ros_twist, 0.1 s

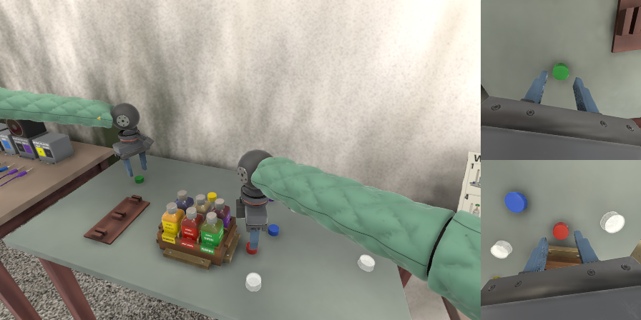R 592 -355 54, 0 0 -100, -94 -34 0, 46. L 772 134 52, 0 0 -100, -93 36 0, 46. Camera 135 -451 556, 83 24 -50, 29 -96 2

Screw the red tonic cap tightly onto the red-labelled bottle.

right_twist: {linear: {x: 0.000, y: 0.001, z: 0.000}, angular: {x: 0.00, y: 0.00, z: 0.00}}
right_gripper: {position: 0.046}
left_twist: {linear: {x: 0.000, y: 0.001, z: 0.000}, angular: {x: 0.00, y: 0.00, z: 0.00}}
left_gripper: {position: 0.046}
